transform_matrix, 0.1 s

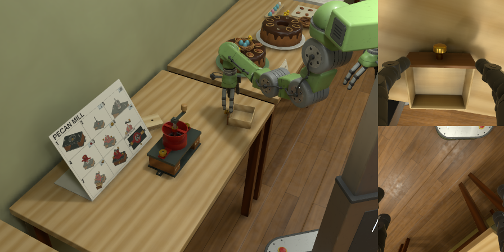R 342 -186 1082, 0 0 -100, 0 100 0, 126, tips 18 -74 147, 18 74 147, -18 74 147, -18 -74 147. L 551 319 917, -5 -9 -99, 87 -50 0, 79, tips 18 49 153, 18 -45 153, -18 -74 147, -18 74 147. Base. Camera -929 876 2078, 74 -18 -64, -23 -97 1
right matrix: -1.000 0.000 0.000 0.342 0.000 1.000 0.000 -0.186 0.000 0.000 -1.000 1.082; gripper: 0.126; thumb: 0.018 -0.074 0.147; index: 0.018 0.074 0.147; middle: -0.018 0.074 0.147; ring: -0.018 -0.074 0.147
left matrix: 0.498 0.865 -0.051 0.551 0.861 -0.501 -0.087 0.319 -0.101 0.000 -0.995 0.917; gripper: 0.079; thumb: 0.018 0.049 0.153; index: 0.018 -0.045 0.153; middle: -0.018 -0.074 0.147; ring: -0.018 0.074 0.147
base: 0.000 0.000 0.000

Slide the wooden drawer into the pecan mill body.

right matrix: -1.000 0.000 0.000 0.341 0.000 1.000 -0.001 -0.186 0.000 -0.001 -1.000 1.082
left matrix: 0.497 0.866 -0.049 0.550 0.862 -0.500 -0.087 0.319 -0.100 0.001 -0.995 0.917; gripper: 0.071; thumb: 0.018 0.045 0.153; index: 0.018 -0.042 0.153
